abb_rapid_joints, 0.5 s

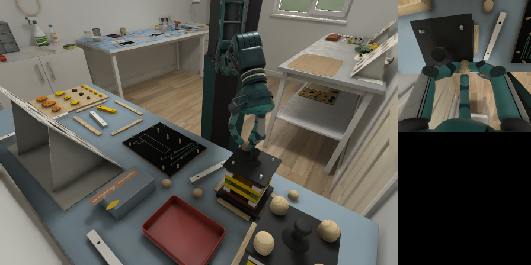R joints -15 0 121 11 -76 166, 433 115 158, 11 4 -99, -85 -51 -12, 18, tips 0 -18 153, 15 9 152, -15 9 152. Torso joints 799. Base. Camera 899 75 501, -80 -16 -58, -23 97 3
MoveAbsJ [-14.7,0.0,121.5,10.8,-75.8,165.5], vmax, fine, tool0;
g_MoveTo 18.2;
Set_thumb [0.0,-17.7,152.7];
Set_index [15.0,8.6,152.3];
Set_middle [-14.9,8.6,152.3];
Set_torso [798.6];
Set_base [0.0,0.0,0.0];

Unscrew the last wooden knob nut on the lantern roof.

MoveAbsJ [-6.2,9.0,110.8,43.1,-104.2,109.5], vmax, fine, tool0;
g_MoveTo 3.2;
Set_thumb [0.0,-8.9,150.8];
Set_index [9.6,5.2,152.0];
Set_middle [-8.5,4.9,152.2];
Set_base [0.2,0.0,0.0];
